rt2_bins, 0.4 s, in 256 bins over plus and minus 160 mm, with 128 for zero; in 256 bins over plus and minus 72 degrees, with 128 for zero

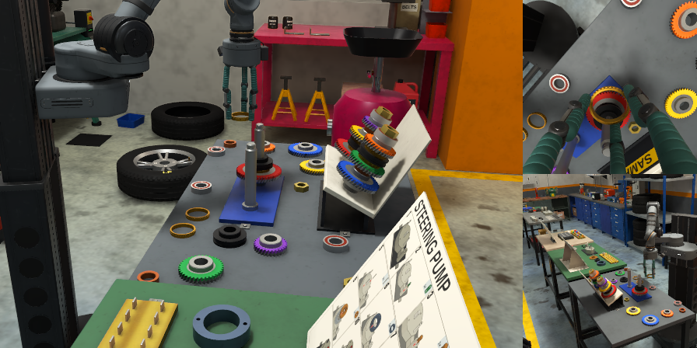R 456 57 152, 1 1 -100, 35 94 1, 56. Base. Camera 216 -1430 583, 18 91 -38, 98 -19 2

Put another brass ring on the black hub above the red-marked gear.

0 151 80 148 128 128 128 154 128 128 128
